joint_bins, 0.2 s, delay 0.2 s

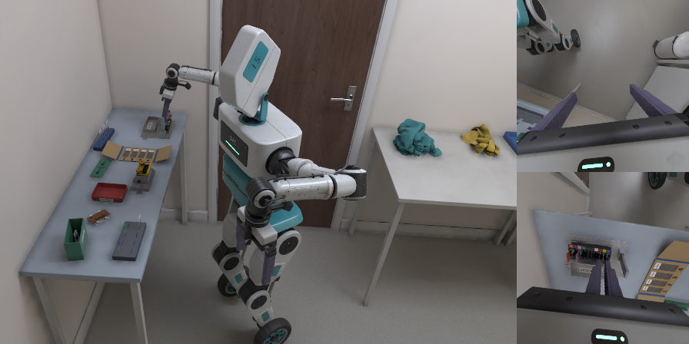R joints 99 130 -94 91 85 -81 -6, 134 -729 97, 18 -13 -98, 55 84 -1, 8. L joints 5 118 8 95 119 -99 8, 351 489 313, 0 0 -100, 0 100 0, 128. Torso joints 380. Base. Camera 837 1172 1262, -46 -66 -60, -85 52 7

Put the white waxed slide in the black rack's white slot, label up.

123 127 142 129 132 118 124 38 128 128 128 128 128 128 128 255 128 128 128 128
